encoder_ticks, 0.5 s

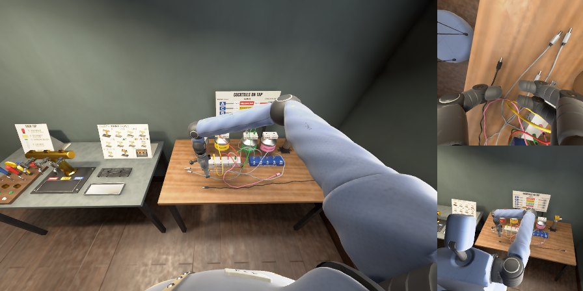R joints 83 11 -111 87 -72 -8 153, 738 32 142, 2 -9 -100, 98 22 0, 26, tips 0 -26 158, 15 23 160, -15 23 160. Torso joints 931. Base. Camera 141 -10 970, 71 -5 -70, -8 -100 0
2987,2179,785,3034,1231,1952,3793,26,0,-26,158,15,23,160,-15,23,160,931,0,0,2048

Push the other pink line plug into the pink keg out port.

2946,2093,756,2805,1277,1989,3632,27,0,-26,159,15,24,161,-15,24,160,931,0,0,2048
